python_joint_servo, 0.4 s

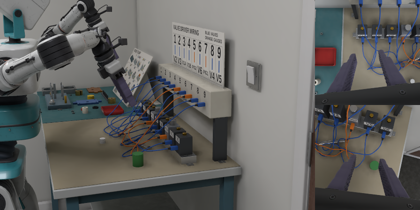R joints 122 52 -103 123 91 -75 60, 464 -171 233, 44 11 -89, 22 -98 -1, 52. L joints 105 65 -66 114 90 -107 61, 457 323 324, 43 4 -90, 22 -97 6, 50. Torso joints 375. Base. Camera 264 -1794 626, 18 95 -24, 98 -19 -2
right.servo_j([2.136, 0.905, -1.801, 2.154, 1.582, -1.311, 1.044])
right.gripper.move(0.052)
left.servo_j([1.831, 1.132, -1.148, 1.983, 1.568, -1.864, 1.058])
left.gripper.move(0.050)
torso.move(0.375)
base.move(0.000, 0.000, 0.000)

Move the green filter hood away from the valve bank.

right.servo_j([2.209, 0.647, -1.727, 1.905, 1.714, -1.425, 1.228])
left.servo_j([1.830, 1.133, -1.148, 1.984, 1.568, -1.862, 1.059])
torso.move(0.376)
